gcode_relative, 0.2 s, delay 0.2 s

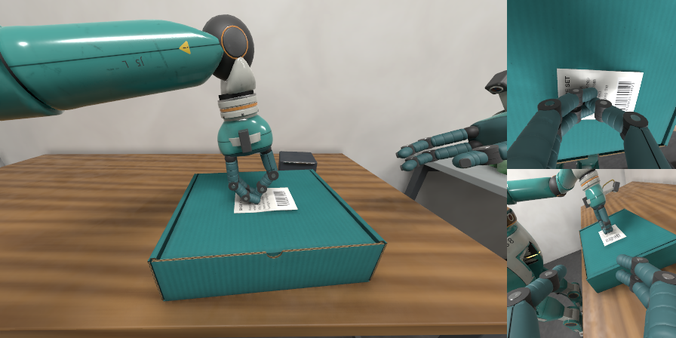R 426 -257 990, -6 94 -35, 94 -7 -34, 65, tips 0 -42 145, 12 41 147, -12 41 146. L 480 -5 898, 3 -17 -98, 8 -98 17, 0, tips 0 0 142, 12 0 144, -12 -2 144. Base. Head 0 24. Camera 200 0 1075, 91 0 -40, 0 -100 0

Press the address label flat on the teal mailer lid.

T2 G91 G1 X0.1 Y-7.4 Z0.3
